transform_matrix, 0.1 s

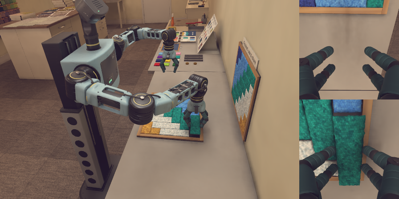R 538 -64 46, 0 0 -100, 100 0 0, 43, tips 19 -29 131, 19 30 131, -19 30 131, -19 -29 131. L 369 348 141, 0 0 -100, -100 0 0, 51, tips 19 34 131, 19 -34 131, -19 -34 131, -19 34 131. Base. Camera 510 -901 711, -19 82 -53, 98 18 -7
right matrix: 0.002 1.000 0.000 0.538 1.000 -0.002 -0.002 -0.064 -0.002 0.000 -1.000 0.046; gripper: 0.043; thumb: 0.019 -0.029 0.131; index: 0.019 0.030 0.131; middle: -0.019 0.030 0.131; ring: -0.019 -0.029 0.131
left matrix: -0.003 -1.000 -0.003 0.369 -1.000 0.003 0.001 0.348 -0.001 0.003 -1.000 0.141; gripper: 0.051; thumb: 0.019 0.034 0.131; index: 0.019 -0.034 0.131; middle: -0.019 -0.034 0.131; ring: -0.019 0.034 0.131
base: 0.000 0.000 0.000

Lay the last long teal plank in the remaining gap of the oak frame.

right matrix: 0.002 1.000 -0.010 0.537 1.000 -0.003 -0.012 -0.063 -0.012 -0.010 -1.000 0.043; gripper: 0.028; thumb: 0.019 -0.027 0.130; index: 0.019 0.024 0.130; middle: -0.019 0.024 0.130; ring: -0.019 -0.023 0.130
left gripper: 0.052
